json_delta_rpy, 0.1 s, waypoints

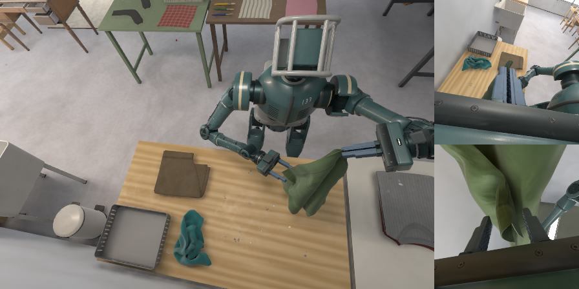R 405 13 1137, 52 81 27, -84 54 0, 51. L 444 106 1473, 7 -90 -42, -100 -8 0, 3. Base. Camera 715 -135 2035, -41 -17 -90, -15 98 -11

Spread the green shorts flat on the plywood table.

{"right": {"position": {"x": -0.7, "y": -0.3, "z": 0.2}, "grip": 0.06}, "left": {"position": {"x": -0.3, "y": -0.3, "z": 0.8}, "rotation": {"roll": -0.2, "pitch": -0.1, "yaw": 0.1}, "grip": 0.00}, "base": {"forward": 0.1, "left": 0.4, "turn_left": 0.0}}
